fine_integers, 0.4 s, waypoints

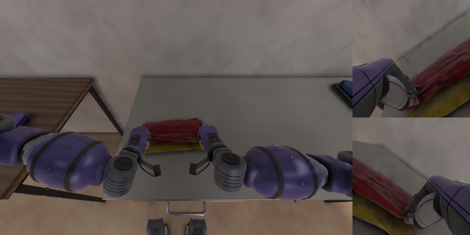R 414 -105 816, 34 1 -94, 94 3 34, 0, tips 15 39 125, 22 51 126, 3 49 125, -12 47 122. L 406 121 816, 35 1 -94, -94 -4 -35, 0, tips 17 -40 125, 22 -54 126, 7 -49 125, -13 -47 121. Base. Head 0 52. Camera 175 0 1263, 62 0 -78, 0 -100 0
41400,-10456,81607,20026,20669,3665,0,1526,3879,12458,2209,5086,12584,326,4921,12482,-1245,4687,12165,40622,12114,81608,-20653,19906,-3585,0,1689,-4009,12450,2180,-5356,12642,698,-4944,12495,-1288,-4730,12143,0,0,0,14,9010

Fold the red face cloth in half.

40825,-10519,81687,20422,21306,2773,0,2116,8023,10048,1745,2380,11081,521,3756,11790,-1237,4647,12190,39872,12102,81698,-21287,20338,-2646,0,2114,-8059,10024,1869,-2720,11264,471,-3805,11839,-1288,-4724,12144,-16,1,0,14,9010
